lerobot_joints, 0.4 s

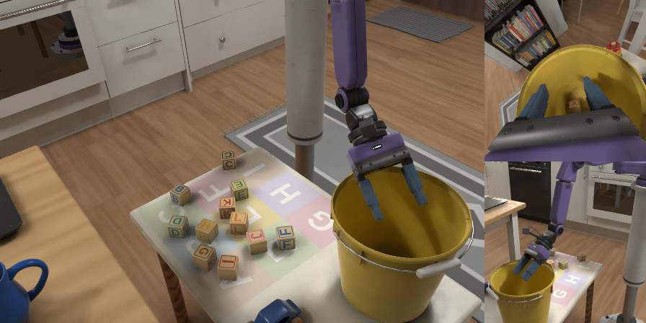R joints 28 -54 86 80 -3 -40 -163, 618 182 233, 71 38 -59, 31 -93 -22, 68. Camera 1220 34 797, -78 -16 -61, -14 99 -8
{"j1.pos": 28.3, "j2.pos": -53.6, "j3.pos": 85.9, "j4.pos": 80.2, "j5.pos": -3.4, "j6.pos": -40.0, "j7.pos": -162.8, "grip.pos": 72}

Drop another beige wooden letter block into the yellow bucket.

{"j1.pos": 34.3, "j2.pos": -57.7, "j3.pos": 78.2, "j4.pos": 94.8, "j5.pos": 1.0, "j6.pos": -49.6, "j7.pos": -165.3, "grip.pos": 72}
